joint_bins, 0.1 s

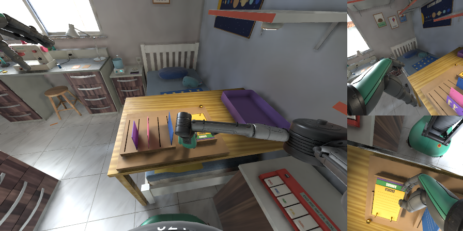R joints 69 33 -88 111 44 -96 -86, 454 -114 98, 81 -32 -49, -50 3 -86, 25, tips 15 27 125, 24 67 126, 6 67 126, -10 41 65, -22 40 58. L joints 51 45 16 98 68 -100 10, 491 387 455, 25 -42 -87, -95 6 -30, 96, tips 15 12 123, 21 -106 124, 4 -106 125, -13 -107 122, -28 -104 102. Torso joints 334. Base. Head -2 41. Camera 104 -2 555, 73 -2 -69, -3 -100 0

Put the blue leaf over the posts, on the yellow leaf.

126 133 135 138 132 130 136 92 128 128 128 128 128 128 128 128 128 128 128 128 128 128 128 128 128 128 128 128 128 128 255 128 128 128 128 128 128 128 128 128 128 128 128 128 128 128 128 128 128 128 128 128
